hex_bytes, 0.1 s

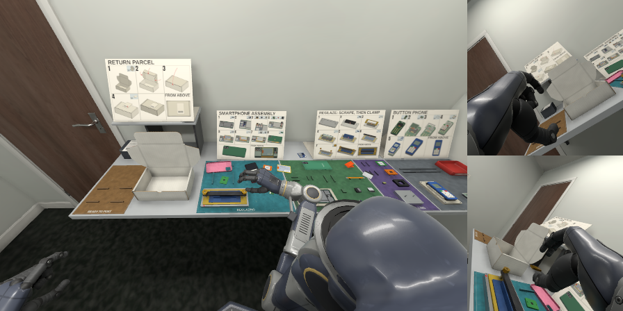R 45 490 401, -76 57 31, -53 -82 22, 40, tips 15 19 125, 24 74 125, 7 74 125, -10 41 66, -22 39 60. L -441 490 120, 11 57 81, -8 82 -57, 42, tips 15 -8 118, 15 -86 119, 7 -44 74, -10 -40 66, -21 -39 60. Base. Head -30 40. Camera 663, 0 64 76, 100 0 0

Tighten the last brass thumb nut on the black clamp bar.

done
